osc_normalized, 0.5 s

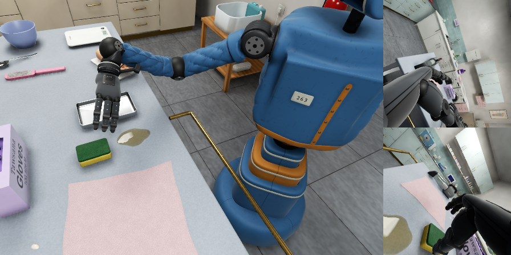R 474 -604 990, 46 -6 -88, 75 56 35, 84, tips 17 -4 124, 28 97 125, 6 97 125, -17 97 121. L 521 55 1277, -21 -97 16, -88 25 40, 96, tips 17 13 122, 29 -106 124, 6 -107 125, -18 -107 121. Camera 895 -223 1514, -67 -19 -72, -33 94 5

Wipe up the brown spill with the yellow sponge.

[0.183, -0.048, -0.101, -0.491, 0.039, 0.154, -0.75, 0.000, 0.000, 0.000, 0.000, 0.000, 0.000, 0.000, 0.000, 0.000, 0.000, 0.000, 0.000, 0.000, 0.000, 0.000, 0.000, 0.000, 0.000, -1.00, 0.000, 0.000, 0.000, 0.000, 0.000, 0.000, 0.000, 0.000, 0.000, 0.000, 0.000, 0.000]
